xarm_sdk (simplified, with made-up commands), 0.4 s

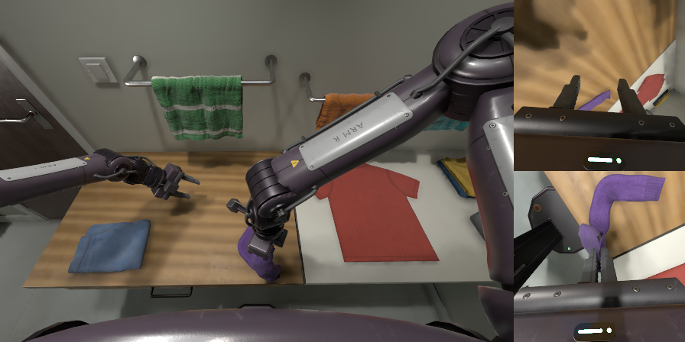R 318 -21 989, 0 0 -100, 91 -41 0, 4. L 549 242 906, 21 -58 -79, 58 -58 58, 55. Base. Head 0 52. Camera 131 3 1553, 61 0 -79, 0 -100 0
right.set_servo_cartesian([317.6, -21.3, 988.7, -179.9, 0.2, 65.8])
right.set_gripper_position(32)
left.set_servo_cartesian([549.2, 241.8, 905.9, 143.9, 12.4, 36.2])
left.set_gripper_position(422)
base.move(0.0, 0.0, 0.0)
head.move(0.1, 52.0)

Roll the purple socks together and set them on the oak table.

right.set_servo_cartesian([319.6, -3.3, 973.9, -179.9, 0.2, 66.3])
right.set_gripper_position(47)
base.move(0.2, 0.1, 0.0)
head.move(0.1, 51.9)
